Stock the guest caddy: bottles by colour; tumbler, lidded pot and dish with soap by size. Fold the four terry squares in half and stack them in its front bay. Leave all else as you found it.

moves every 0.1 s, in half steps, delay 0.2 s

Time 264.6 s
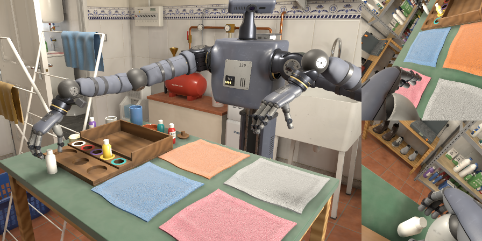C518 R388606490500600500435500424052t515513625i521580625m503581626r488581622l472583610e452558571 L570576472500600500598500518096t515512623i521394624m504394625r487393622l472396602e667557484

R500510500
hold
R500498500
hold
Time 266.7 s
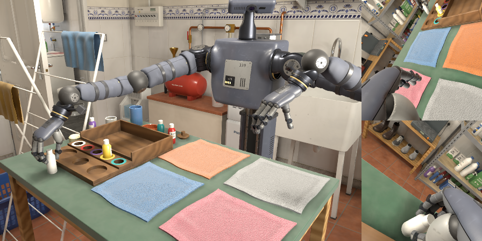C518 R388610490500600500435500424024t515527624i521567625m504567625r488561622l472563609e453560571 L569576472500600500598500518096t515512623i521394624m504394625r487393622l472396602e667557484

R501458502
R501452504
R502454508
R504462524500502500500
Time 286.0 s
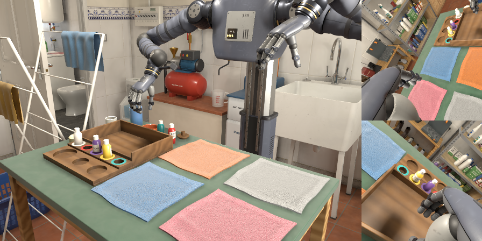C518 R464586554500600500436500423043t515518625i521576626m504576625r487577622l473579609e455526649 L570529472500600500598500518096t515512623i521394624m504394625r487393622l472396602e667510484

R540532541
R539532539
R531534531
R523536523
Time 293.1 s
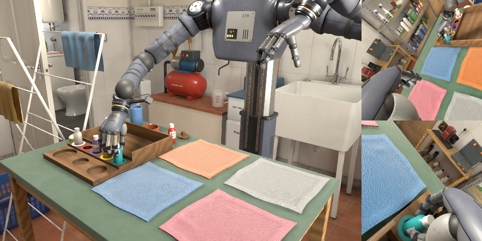C518 R444607497500600500468500405024t515527624i522566625m504567625r487561622l472563609e458544599 L569529472500600500598500518096t515512623i521394624m504394625r487393622l472396602e667510484

hold
hold
Rt500508499i499494499m500497499
Rt500499500i500499500m500499500
Rt500499500i500502500m500502500r500502500l500502500
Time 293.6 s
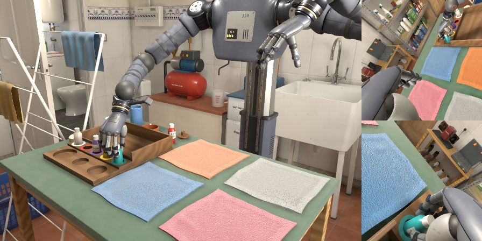C518 R445608497500600500468500405024t515527624i522566625m504567625r487561622l472563609e458545599 L570529472500600500598500518096t515512623i521394624m504394625r487393622l472396602e667510484

Rt500498500i500503500m500503500r500503500l500503500
Rt500497500i500504500m500504500r500505500l500505500
Rt500493500i500508500m500507500r500510500l501510500
Rr500511500l500512500
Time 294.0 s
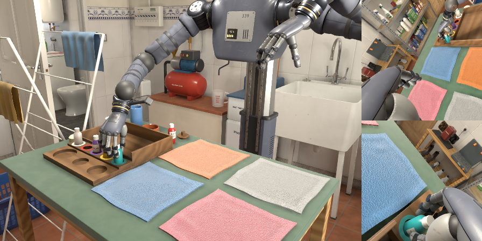C518 R445608497500600500468500405029t515525624i522568626m504569625r487563622l472564609e458545599 L570529472500600500598500518096t515512623i521394624m504394625r487393622l472396602e667510484

Rr500510500l500510500
Ri499501500
hold
hold
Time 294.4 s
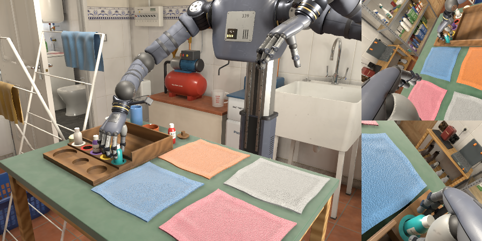C518 R444608497500600500468500405042t515519624i522576626m504576625r487574622l472577610e458545599 L570529472500600500598500518096t515512623i521394624m504394625r487393622l472396602e667510484

hold
R501490502
R501478502
R500462500
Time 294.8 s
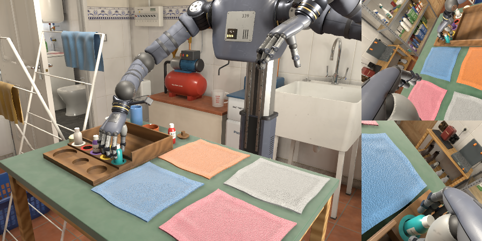C518 R444608497500600500468500405043t515518624i521576626m504576625r487577622l472578610e458545599 L570529472500600500598500518096t515512623i521394624m504394625r487393622l472396602e667510484

R502450501
R506446509500502500500
R513452519500506500500
R529468542500514500500
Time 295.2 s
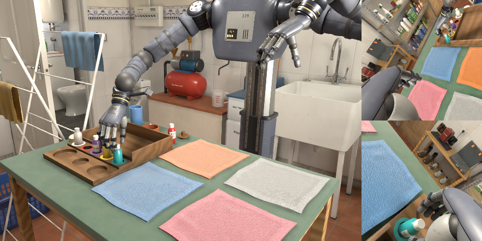C518 R445599497500600500468500405043t515518624i521576626m504576625r487577622l472578610e456543600 L570529472500600500598500518096t515512623i521394624m504394625r487393622l472396602e667510484

R547484562502518499500
R556492572502522499500
R557496576500524500500e506508563
R557498578500524500500
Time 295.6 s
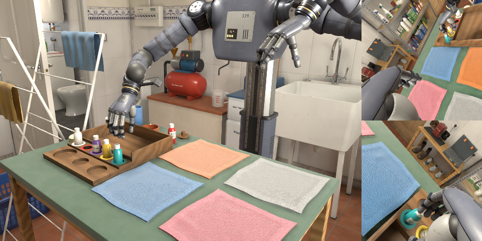C518 R453592508500600500458500409043t515518624i521576626m504576625r487577622l472578610e455542609 L569529472500600500598500518096t515512623i521394624m504394625r487393622l472396602e667510484

R559498578502522499500
R559498578501522498500
R559498578501524498500
R557500578502522499500
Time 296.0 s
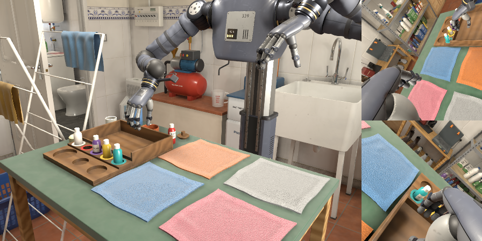C518 R466591525500600500442499418043t515518624i521576626m504576625r487577622l472578610e457544622 L570529472500600500598500518096t515512623i521394624m504394625r487393622l472396602e667510484

R556502572500520500500
R552508565500518500500e519506534
R548514556502512499500
R542518551502510499500
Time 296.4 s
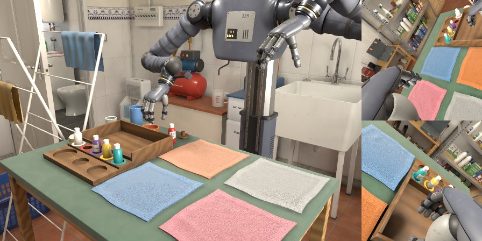C518 R478591541500600499429499429043t515518624i521576626m504576625r487577622l472578610e462547633 L570529472500600500598500518096t515512623i521394624m504394625r487393622l472396602e667510484

R539522548502508499500
R535524540502506499500
R529528532502506499500
R517536516
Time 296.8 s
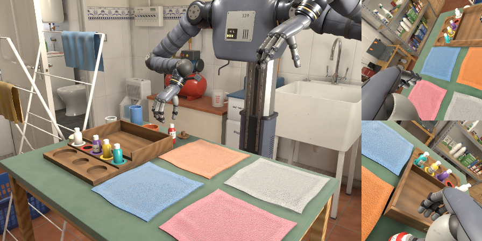C518 R487596553500600500424500435043t515518624i521576626m504576625r487577622l472578610e466548640 L570529472500600500598500518096t515512623i521394624m504394625r487393622l472396602e667510484

R506542507
R501542502
R500540500e504504501
R500530500e501502498
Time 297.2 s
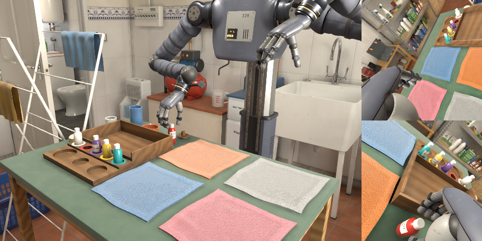C518 R490604556500600500423500436043t515518624i521576626m504576625r487577622l472578610e470550643 L570529472500600500598500518096t515512623i521394624m504394625r487393622l472396602e667510484

R500518500
R500508500
R500502500
hold
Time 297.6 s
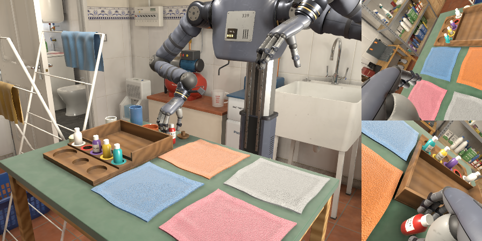C518 R490609556500600500423500436043t515518624i521576626m504576625r487577622l472578610e471551643 L570529472500600500598500518096t515512623i521394624m504394625r487393622l472396602e667510484

hold
Rt500509500i500491500m500491500r500491500l500493500
Rt500503500i500498500m500499500r500493500l500494500
Rt500509499i500495499m500498499r500493500l500493500
Rt500504500i500493500m500495500r500496500
Ri500494500m500495500r500495500l500495500
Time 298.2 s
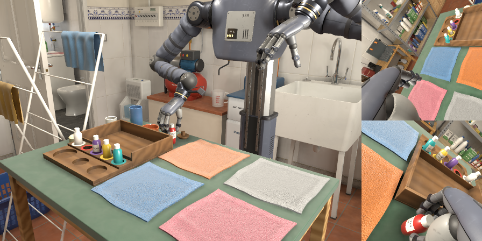C518 R490610556500600500423500436034t515523624i521571626m504572625r487570622l472573610e471551643 L570529472500600500598500518096t515512623i521394624m504394625r487393622l472396602e667510484

Rt500498500i500501500m500496500
Rt500501500i500497499r500496500l500495500
Rt501509498i500494498m500498499r500497500l500496500
Rt501515497i500490498m500497499
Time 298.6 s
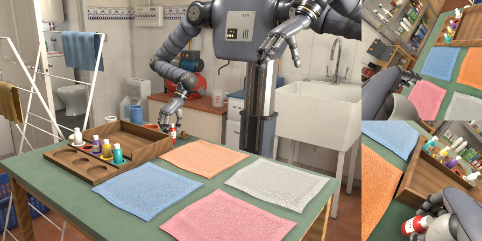C518 R490609556500600500423500436029t515524624i521569626m504568625r487565622l472568610e471551643 L570529472500600500598500518096t515512623i521394624m504394625r487393622l472396602e667510484

Rt501512497i500492498
Rr500499500
R500500500t501511497i499491498m500497499
Rm500496499
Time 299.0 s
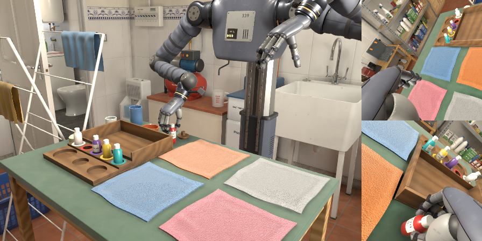C518 R490610556500600500423500436025t515527624i521567625m504568625r487562622l472564610e471551643 L570529472500600500598500518096t515512623i521394624m504394625r487393622l472396602e667510484

hold
Rt501512497
R500496500
R500488500
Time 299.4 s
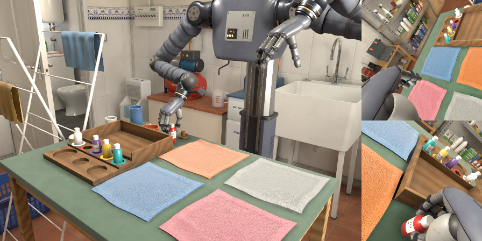C518 R490610556500600500423500436025t515527624i521567625m504567625r487562622l472564610e471551643 L570529472500600500598500518096t515512623i521394624m504394625r487393622l472396602e667510484

R500476500
R499464498
R495454497
R493448496t502514497i500490498
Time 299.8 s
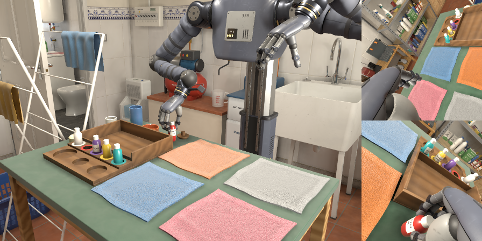C518 R490606556500600500423500436025t515527624i521567625m504567625r487562622l472564610e471551643 L570529472500600500598500518096t515512623i521394624m504394625r487393622l472396602e667510484

R487448491t502516496i500489497
R480450487500498500500m501496499
R466458482500494500500t502516496i499488497m501494499r500499500l500498500e470474489
R451470478500490500500e464462495
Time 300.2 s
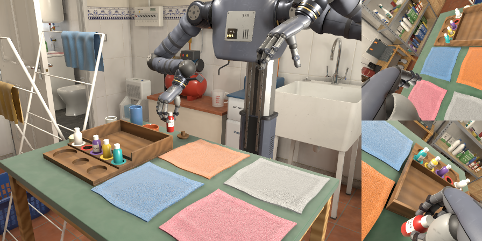C518 R488595554500600500423500436025t515527624i522567626m504567625r487562622l472564610e468549642 L570529472500600500598500518096t515512623i521394624m504394625r487393622l472396602e667510484

R437480473500486500500e464458503
R433488472500482500500e469458506
R427492474498480501500t501515496i499489497m500496498e469454508
R420496477498482501500t501513496i499490497
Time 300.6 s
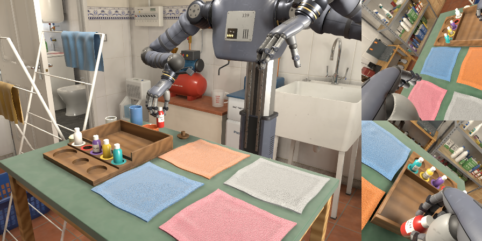C518 R476589549500600500429500429024t515527624i521566626m504567626r487561622l472562610e461542641 L570529472500600500598500518096t515512623i521394624m504394625r487393622l472396602e667510484

R415498483500482500500t501512497i499491497
R410500486500480500500
R406502489498482501500t502514497i500490498
R404502490498482501500t502516496
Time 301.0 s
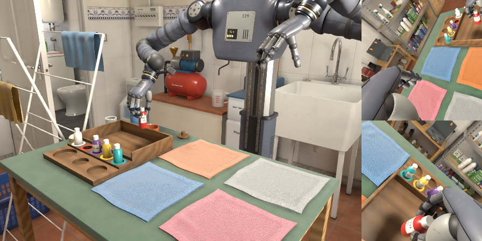C518 R458588544500600501440501420025t515527624i521566626m504567625r487561622l472562610e455532642 L570529472500600500598500518096t515512623i521394624m504394625r487393622l472396602e667510484

R406504489500482500500t502517495i500489497
R406504489500482500500t502516496i499489497
R408504489500482500500t501514497
R410504488500482500500t501513497i499490497
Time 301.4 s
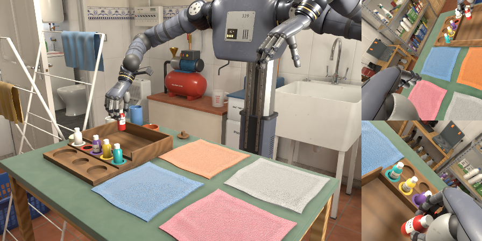C518 R440589542500600500451500413024t515527624i522566626m504567625r487561622l472562610e452526643 L569529472500600500598500518096t515512623i521394624m504394625r487393622l472396602e667510484

R419504482498484501500
R433506472499490502500t502512497i499491498
R447510462501494502500m500497499
R456510458t502511497i499492498
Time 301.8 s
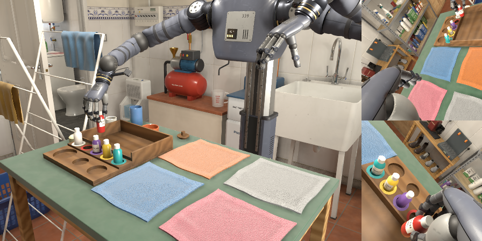C518 R420590539501600500463500407025t515527624i521566626m504567625r487561622l472562610e449525637 L569529472500600500598500518096t515512623i521394624m504394625r487393622l472396602e667510484

R467514461
R478522473t501510497
R488528487
R495530495t501512497i500491497
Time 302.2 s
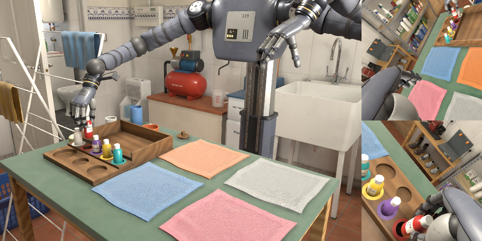C518 R410592530500600500465500406025t515527624i521566626m504567625r487561622l472562610e448529625 L569529472500600500598500518096t515512623i521394624m504394625r487393622l472396602e667510484

R500528500t501515496i500490497m500496499
R501520502t501517496i499489497
R500510500i499489497
R500504500t502517496m501495499r500499500
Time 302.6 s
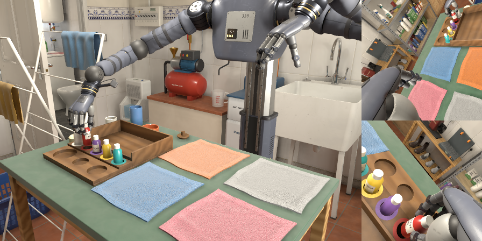C518 R408599528500600500465500406025t515527624i522566626m504567625r487561622l472562610e449532621 L569529472500600500598500518096t515512623i521394624m504394625r487393622l472396602e667510484

Rt502516496m501495498
Rt502514496
Rt502513497i499490497
R500500500t502512497m500496498
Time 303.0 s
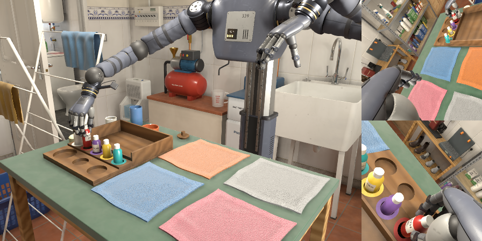C518 R408600528500600500465500406024t515527624i521566626m504567625r487560622l472562610e450533620 L569529472500600500598500518096t515512623i521394624m504394625r487393622l472396602e667510484

R502502499t501508498i499493498m500498499
R502504499
R502508499t501510498
R502514499t501511497i500492498m500497499
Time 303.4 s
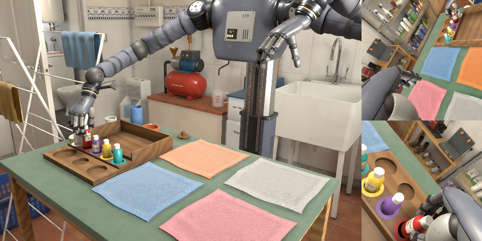C518 R408601528500600500465500406025t515526624i521566626m504567625r487560622l472562610e450533620 L569529472500600500598500518096t515512623i521394624m504394625r487393622l472396602e667510484

R502518499t501512497
R500518500i500491498e500502494
R500520500e500502494
R500516500t501512497
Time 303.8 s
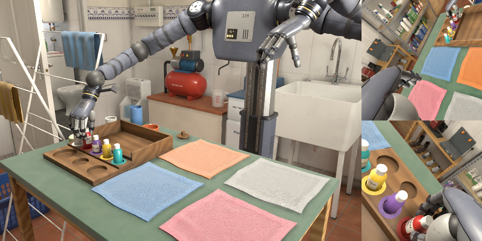C518 R409604528500600500465500406025t515526624i521566626m504567625r487560622l472562610e450534619 L569529472500600500598500518096t515512623i521394624m504394625r487393622l472396602e667510484

R500512500
R500506500
hold
hold
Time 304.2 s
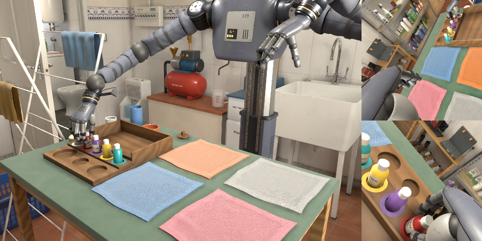C518 R408607528500600500465500406025t515527624i521566626m504567625r487560622l472562610e451535618 L569529472500600500598500518096t515512623i521394624m504394625r487393622l472396602e667510484

Rt501506499i500496499m500499500
Rt500499500i500499500m500499500
Rt500498500i500502500m500502500r500502500l500502500
Rt500497500i500503500m500503500r500503500l500503500
Rt500497500i500504500m500504500r500505500l500505500
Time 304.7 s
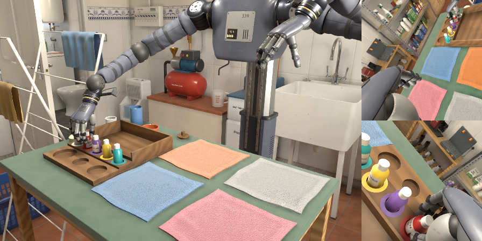C518 R409607528500600500465500406026t515526624i522566626m504567625r487560622l472562610e451535618 L570529472500600500598500518096t515512623i521394624m504394625r487393622l472396602e667510484

Rt500493500i500509500m500508500r500510500l500512500
Rt500493500i500509500m500507500r500515500l499515500
Rr500511500l501512499
Ri500502499m500502500r500507500
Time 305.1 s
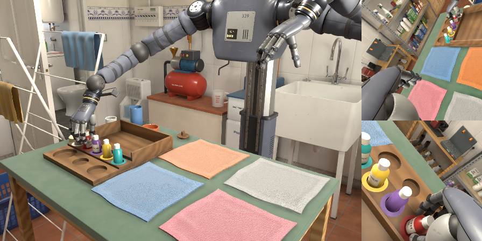C518 R409608528500600500465500406035t515521624i522571626m504572625r487565622l472568610e451535618 L569529472500600500598500518096t515512623i521394624m504394625r487393622l472396602e667510484

Rm500501500
hold
Rr500501500
hold
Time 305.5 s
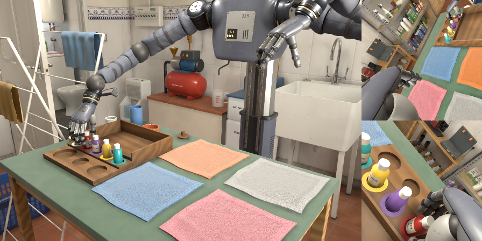C518 R409608528500600500465500406046t515516624i522577625m504577625r487578622l473580609e451535618 L570529472500600500598500518096t515512623i521394624m504394625r487393622l472396602e667510484

hold
R500490500t500492500i499508500m500509500r500509500l500508500
R500478500t500484500i499517500m500517500r500516500l500512499
R498462501t500482500i500518500m500518500r500517500l500513498
R500450500i500511500
R502444506500502500500
